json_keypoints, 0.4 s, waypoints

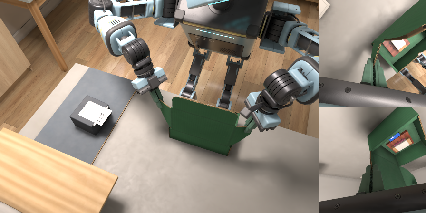R 592 -80 175, 31 53 -79, -85 53 2, 2. L 591 226 194, 11 -18 -98, -80 -60 2, 2. Base. Camera 1071 152 941, -51 -25 -83, -38 92 -5
{"right": {"points": [554.5, -143.1, 270.2, 601.3, -85.9, 175.0, 582.4, -74.1, 175.4]}, "left": {"points": [577.8, 247.4, 311.7, 582.1, 219.6, 194.6, 599.8, 233.0, 194.1]}, "base": [0.0, 0.0, 0.000]}

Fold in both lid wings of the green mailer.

{"right": {"points": [519.6, -117.9, 267.4, 582.5, -75.9, 173.7, 569.2, -60.9, 173.6]}, "left": {"points": [557.7, 231.6, 310.1, 571.4, 207.2, 192.9, 584.5, 225.0, 192.8]}}
